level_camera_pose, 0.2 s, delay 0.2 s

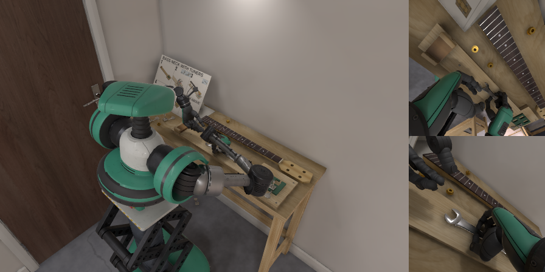R 74 1013 1053, -2 100 2, 69 0 72, 4, tips 18 32 106, 18 60 108, 7 44 66, -10 40 59, -21 40 53. L -16 922 1139, 67 34 -66, 24 -94 -23, 25, tips 15 -27 124, 24 -67 125, 6 -67 126, -10 -40 66, -22 -39 59. Base. Camera 1890, 0 65 76, 100 0 0
R519753513498600502569500572004t500500500i500500500m500500500r500500500l500500500 L496730535567534434524406477025t500500500i500500500m500500500r500500500l500500500 B500500500

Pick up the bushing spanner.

R519749513488599511569501572000t500503498i501495497m500501498r500502499l500501499 L496730535567534434524406477024
